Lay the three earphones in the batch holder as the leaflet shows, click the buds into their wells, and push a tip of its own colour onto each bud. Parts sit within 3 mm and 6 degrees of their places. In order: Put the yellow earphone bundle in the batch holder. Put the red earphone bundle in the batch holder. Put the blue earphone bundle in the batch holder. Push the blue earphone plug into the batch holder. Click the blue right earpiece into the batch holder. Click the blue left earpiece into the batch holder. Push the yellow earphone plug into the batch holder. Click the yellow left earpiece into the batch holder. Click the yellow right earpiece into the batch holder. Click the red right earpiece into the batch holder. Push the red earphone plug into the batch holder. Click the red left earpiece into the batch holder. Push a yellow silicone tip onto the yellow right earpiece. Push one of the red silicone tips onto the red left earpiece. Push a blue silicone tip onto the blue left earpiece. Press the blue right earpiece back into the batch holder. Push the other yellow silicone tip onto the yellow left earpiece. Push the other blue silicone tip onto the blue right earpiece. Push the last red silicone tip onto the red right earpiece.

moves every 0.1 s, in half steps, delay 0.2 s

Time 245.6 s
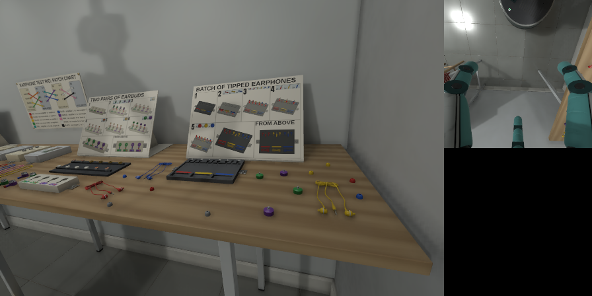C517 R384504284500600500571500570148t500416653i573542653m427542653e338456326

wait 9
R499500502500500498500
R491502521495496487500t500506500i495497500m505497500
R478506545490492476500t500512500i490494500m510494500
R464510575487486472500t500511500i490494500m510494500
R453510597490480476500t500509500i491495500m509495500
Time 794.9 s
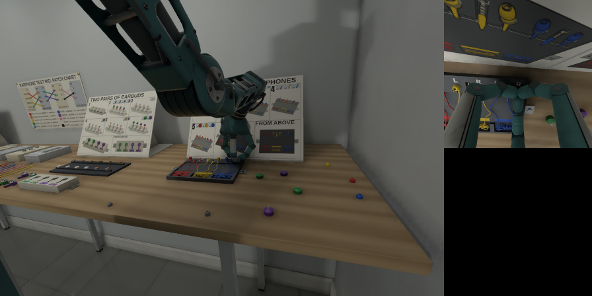C517 R506559403501600500572499431000t500492636i507504635m492504635e487499333

R500492500t500501501i500500502m499501501
Rt500502499i497498499m503498498
R500498500t500510492i487493489m514492489
Rt500518484i478487477m523487477
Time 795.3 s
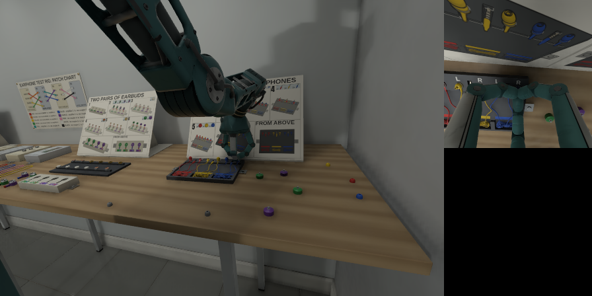C517 R506558403501600500572500431000t500492636i507504636m492505636e487499333

Rt500518484i477487475m524486475
Rt500514489i481489482m519489482
Rt500510492i486492487m514492487
Rt500506495i491495492m509495492
Rt500504496i493496494m507496494
R500500500500502502500t500501498i497498496m504498496
R500500498t500496500i502501500m498501500
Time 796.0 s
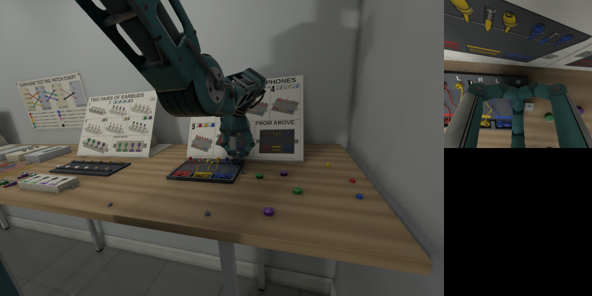C517 R506558403501600500572500431000t500493635i506503635m494503635e487499333

R501502498t500493501i506504501m494503501
R501506498i506503502
R500506500
R500506500
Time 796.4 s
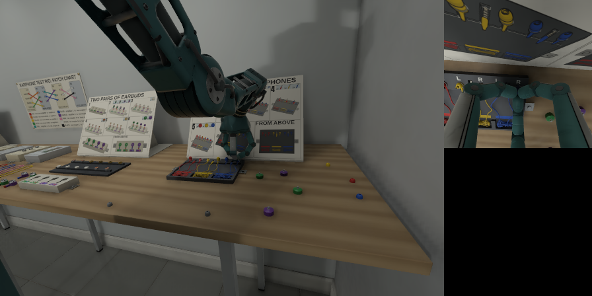C517 R506558402500600500571500430006t500488636i510506635m491505636e487499332

R500506500t500501500i500500501
R500506500i499500500
R500506500m501500500
hold
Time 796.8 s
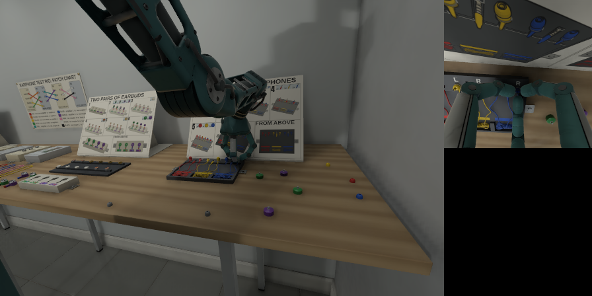C517 R506560402500600500571500430011t500486636i512507637m488507636e487499332

Rt500501500i499499500
R500500500
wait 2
Rt500504500i496497500m504498500
hold
Rt500502500i495497500m504498500
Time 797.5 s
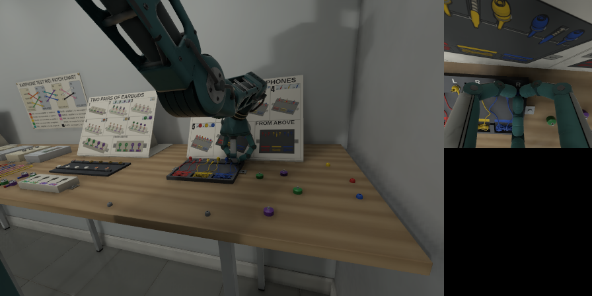C517 R506560403500600500571500430009t500488636i511506637m489506636e487499332

Rt500502498i496497496m503498497
R500504500t500508494i489494490m510494491
Rt500512490i483490483m516491485
Rt500513490i481489482m518490484
Rm517490485
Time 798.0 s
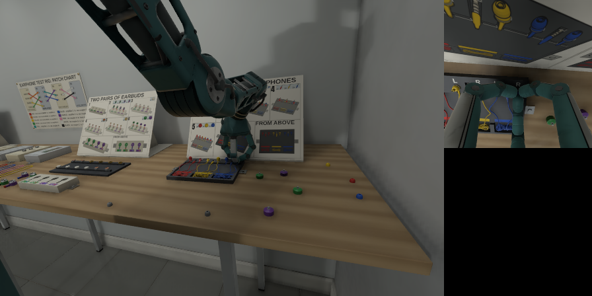C517 R506560403500600500571500430005t500490636i509505638m491505636e487499332

Ri481489481
Rt500513491i481489481m515491488
Rt500510493i486492488
hold
hold
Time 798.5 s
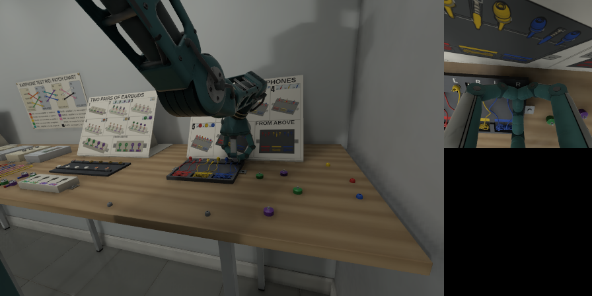C517 R506560403500600500571500430000t500493634i506503635m493504634e487499332

hold
R500502498
R500498498
R500496500t500511491i485491486m515491486
hold
R500494498t500508494i489494490m512493490
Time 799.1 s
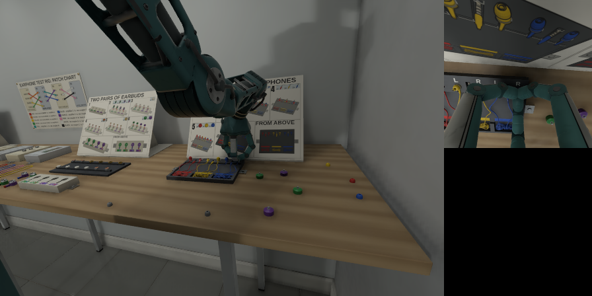C517 R506559403500600500572500430000t500492635i506503635m493504635e487499332

hold
Rt500509492i487493488m513492488
Rt500510491i486492486m515491486
Rt500511490i485491485m516491485
hold
hold
R500492500
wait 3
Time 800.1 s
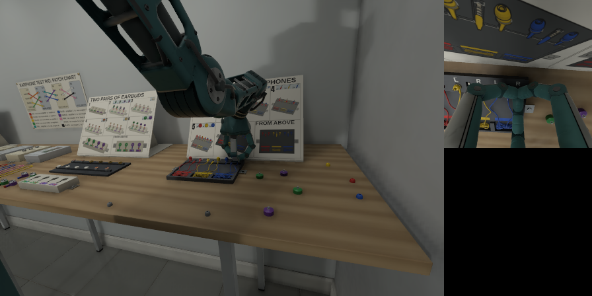C517 R506559403500600500571500430000t500492636i506503636m493504636e487499332

hold
R500490498
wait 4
R500488498
R500486498
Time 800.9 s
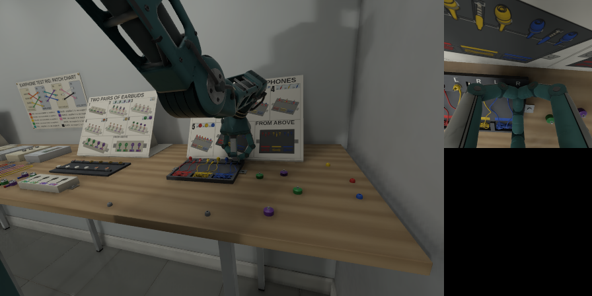C517 R506559403500600500571500430000t500492636i506503636m493504636e487499332

R500490498
Rt500508493i489494490m512492489
Ri490495491m511493489
Rt500507493
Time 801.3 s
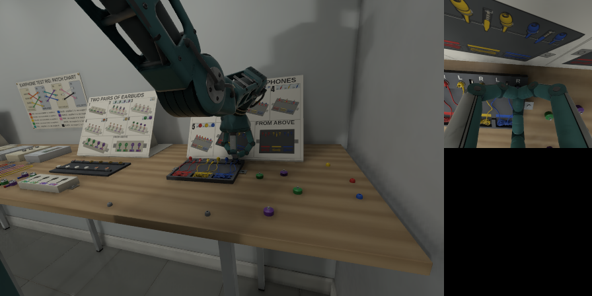C517 R506557403500600501571500430000t500492636i506503636m493504636e487499332

hold
hold
hold
hold
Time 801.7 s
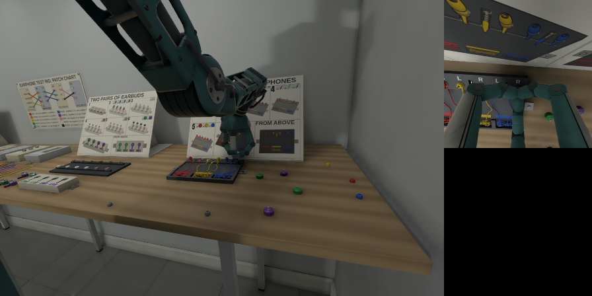C517 R506557403500600500571500430000t500492635i506504636m493504635e487499332

R500498500500506500500i490495492m511493490
R498496500500514500500
R498498499500518500500
R500500500500516500500
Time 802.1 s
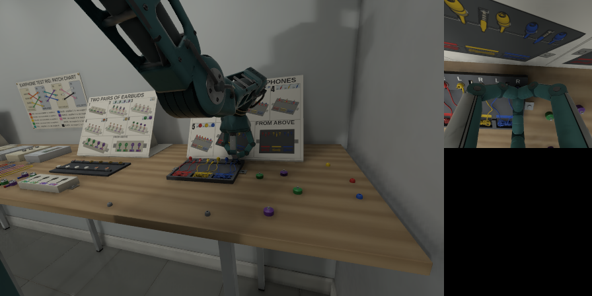C517 R506557403500600500568500427000t500492635i506504636m493504635e487500332

R500502500500510500500
R500506500
R500508498
R500508500
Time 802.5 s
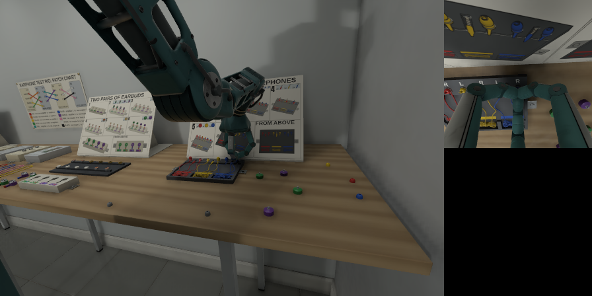C517 R506558403500600500562500422000t500492635i506504636m493504635e486501331

R500506500i490495492m511492490
R500506500i490495492m511492490
Rt500508493i489494491m512492489
R500506500t500510492i488493490m513491488
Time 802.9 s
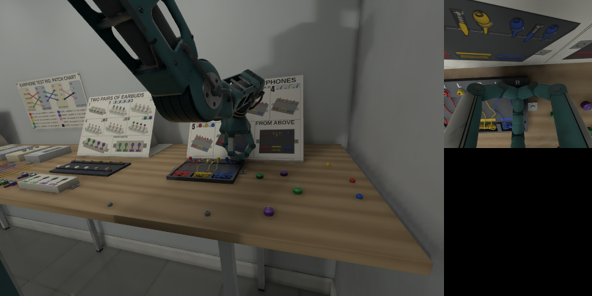C517 R506559403500600500562500422000t500492635i506504636m493504635e486501331

Rt500511491i486493488m515490486
Rt500511490i485492487m515490485
Ri485492487m515490485
Ri485492487m515489485
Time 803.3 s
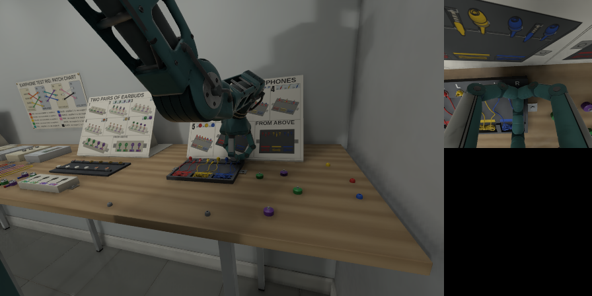C517 R506559403500600500562500422000t500492635i506504636m493504635e486501331

Ri485492487m515489485
Ri485492487m515489484
Ri485492487m515489484
R500508498i485492487m515489484
R500512498i485492487m515489484
R500516498i485492487m515489484
R500520498i485492488m515489485
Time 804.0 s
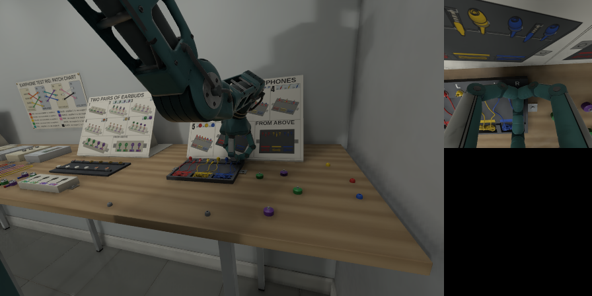C517 R506559403500600501562501422000t500492635i506504635m493504635e486501331

R500520498i485492488m515489485
Ri485492488m515489485
Ri485492488m515489485
Ri485492488m515489485
Ri485492489m515489486
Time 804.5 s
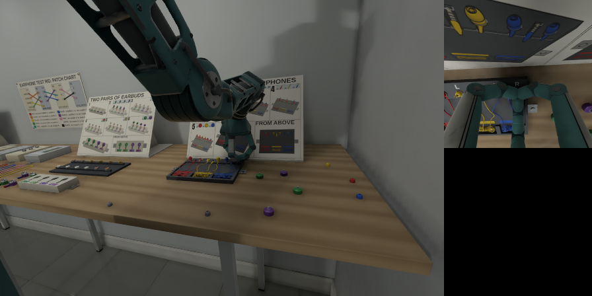C517 R507560403500600501562501422000t500492635i506504635m493504635e486501331

Ri485492489m515489486
Ri485492489m515489486
R498512499i485493488m515489485
R498506499i485493488m515489485
R498500499i485493488m515489485
R498496499i485493488m515489485
R498494499i485493488m515489485
Ri485493488m515489485
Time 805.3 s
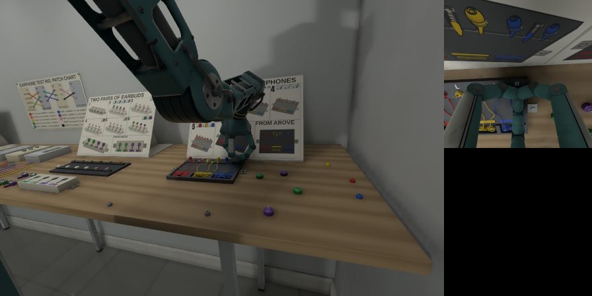C517 R506559403500600500562500422000t500492635i506504635m493504635e486501331

Ri485493488m515489484
Ri485493488m515489484
Ri485493488m515489484
Ri485493488m515489484
Ri485493488m515489484
Ri486493488m515489484
Rt500509492i489494491m512491488
R498498499t500503498i496498498m504497497
R498500499t500499500i501500500m499500500
Rt500498500m499501500
Rt500497500i502501500m498501500
R500500500t500493500i506504500m494504500
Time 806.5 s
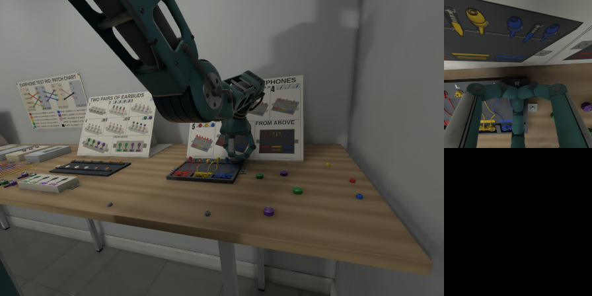C517 R506559403500600500562500422000t500492636i506504636m493504635e486501331

R500498500i507504501m495503501
R502492501t500496501
R500490500m498501501
R500488500i501500500
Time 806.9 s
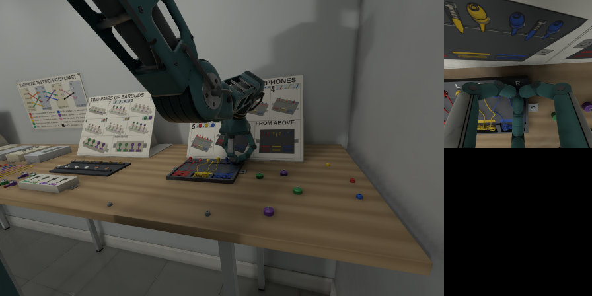C517 R506559402500600500562500422011t500486636i511507636m488507635e486501331

R500488498
hold
hold
R500500500
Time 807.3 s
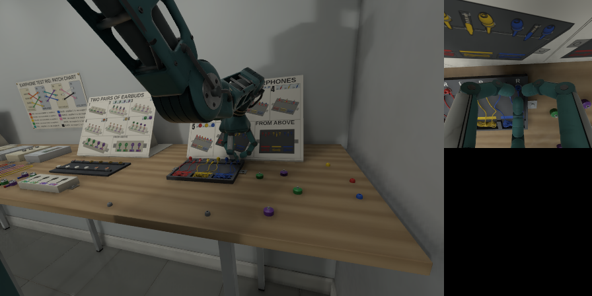C517 R506557402500600500562500422015t500484637i514508637m487508636e486501330

hold
R500496498
R491488488500496500500
R481480476500494500500
R476484471500492500500
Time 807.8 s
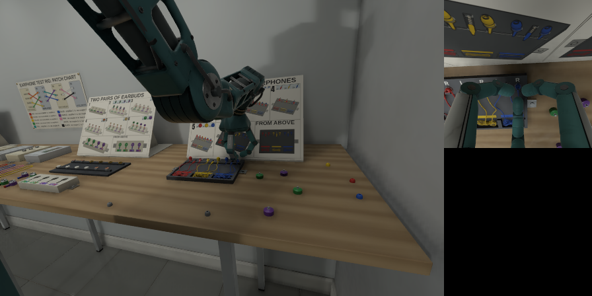C517 R506556402500600500562500422015t500484637i514508637m487508636e486501330

R478492472500494500500
R486498485
hold
hold
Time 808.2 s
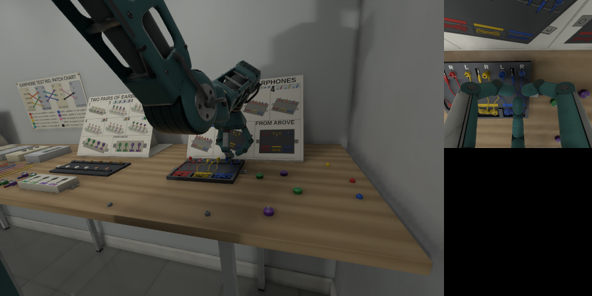C517 R502553397500600501566500425015t500484637i514508637m487508636e483505326

R500500500
hold
hold
hold
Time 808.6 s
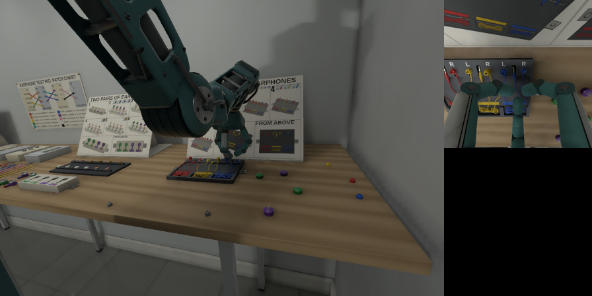C517 R501553397500600501566500425015t500484637i514508637m487508636e482505325

hold
R507520502515498496500t500503500i498499500m502499500
R511538503530498490500t500505500i496497500m504498500
R508540500527500491500t500505500
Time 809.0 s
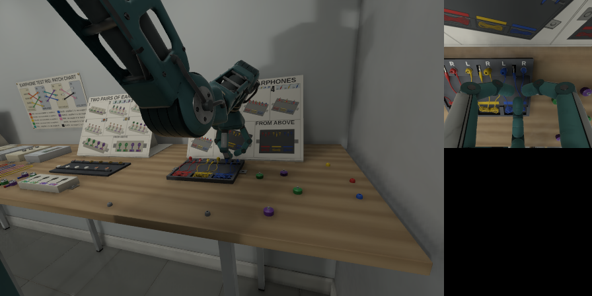C517 R501553397500600500566500425015t500484637i514508637m487508636e482505325

R504530499513502495500t500505500i496497500m504498500
R495518503t500505500i495497500m504498500
R487508505502500500500t500505500m504498500
R483502506t500504500i495497500m504497500
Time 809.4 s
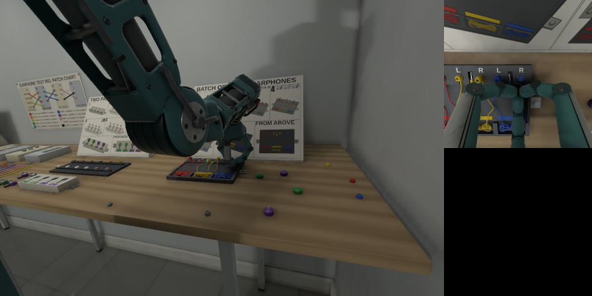C517 R503560397505599516567509426005t500490637i510506637m490506636e480510318

R483500506t500505500i495497499m505497499
R487496505t500505500i494496499m506497499
R495492503i493496498m506496498
R498492500i497498497m507496497
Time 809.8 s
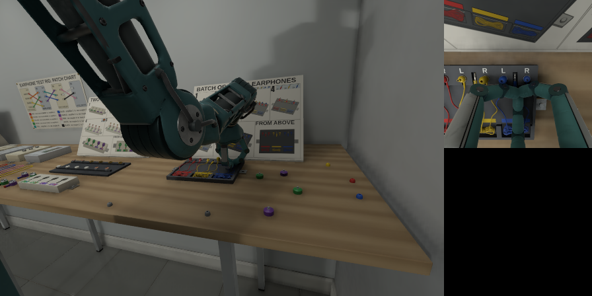C517 R501561398505598517567509426000t500494637i508504639m492505638e478511317

Rt500507495i492495493m508495493
Rt500508494i490494492m510495492
Rt500509493i489494491m510494491
Rt500501498i496498497m503498497
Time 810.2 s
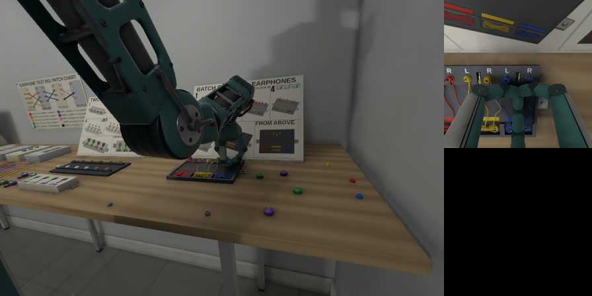C517 R500560399505598517567509426000t500495639i508504640m493504640e478511317

hold
Rt500502497i496498496m504498496
R500496500498500500500t500504496i494497495m506496495
R500482502490500502500t500504497i495497496m505497496
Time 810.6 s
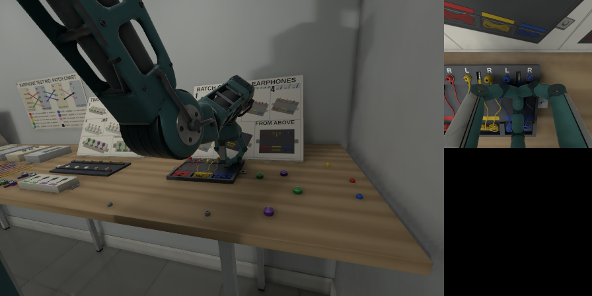C517 R500560399505598517567509426000t500494639i507504640m493504639e478511318

R501468504483500506500i494497496m506497496
R503468503477500508500
R502480501477500508500t500503497i495497496
R502488501m505497496
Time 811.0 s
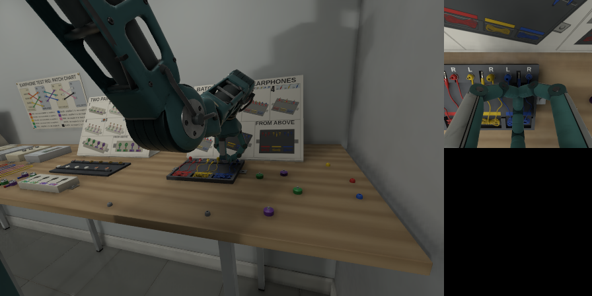C517 R500556399503599511566506425000t500494638i507504639m493504639e480508321

R502496500494500501500
hold
Ri495497496
hold
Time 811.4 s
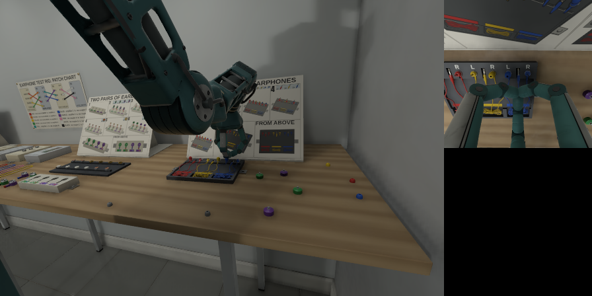C517 R500553399500600500566500425000t500493637i507504639m493504638e482505327

R500500500
hold
Rt500503498
R500500502504506499500
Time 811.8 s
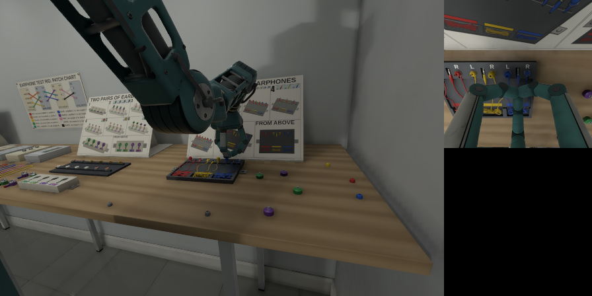C517 R500553399500600500566500425000t500493637i507504638m493504638e482504327

R506506509512528497500i496497496
R510510516520548497500t500502498
R508516514524556498500
R507522511522550498500m504498496
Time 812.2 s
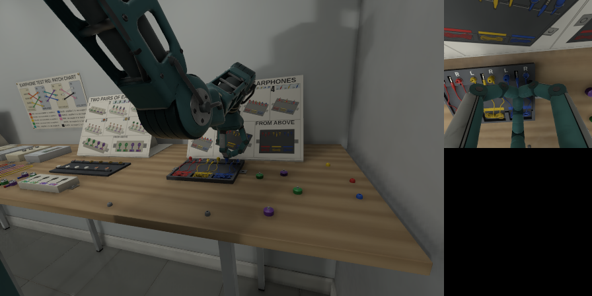C517 R501554400501600505556503417000t500493637i507504638m493504638e481506325

R503528505514530498500
R501528504t500502498
hold
hold
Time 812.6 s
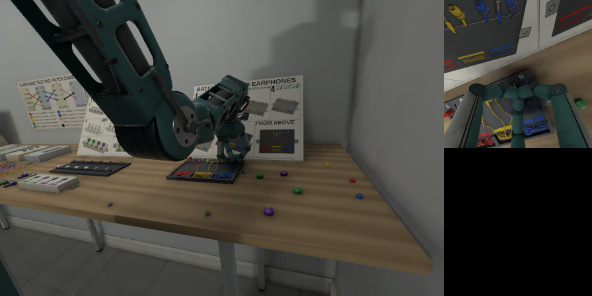C517 R502559402505598517531514406000t500493637i507504638m493504638e477511317

R500502502i497498498
R500496502
R500496502
Rt500501499
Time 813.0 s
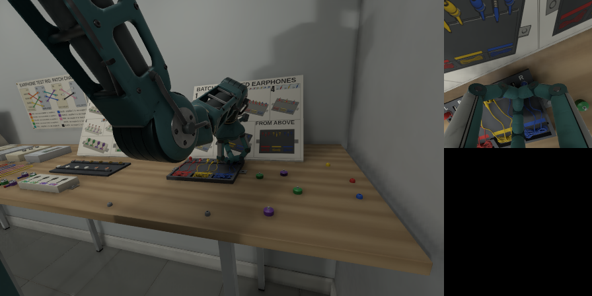C517 R502559402506598517530514406000t500493636i507504637m493504637e476511317

R500498498
hold
R504494499500502500500t500501499i498499498m503498498
R520472497499506502500t500497500i502501499m499501499
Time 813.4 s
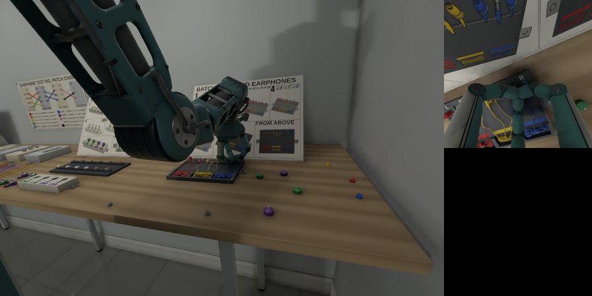C517 R502559402506598517531514406000t500493636i507504637m493504637e476511317

R543454491499510502500t500489500i509505499m492505499
R578466482497522503500t500486500i512507500m488507499
R605488473493536506500m490506500
R619500472492546508500i505503501
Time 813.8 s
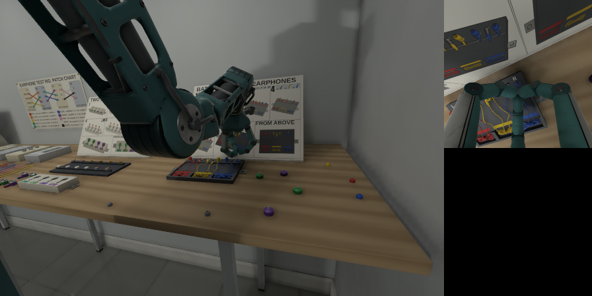C517 R508552401505599516525514404010t500486636i511507636m489506636e478510318

R621500473491552506500t500499500m499501500
R621500473493554504500t500501500i499500500
R619500472493554504500
R619500472491554504500
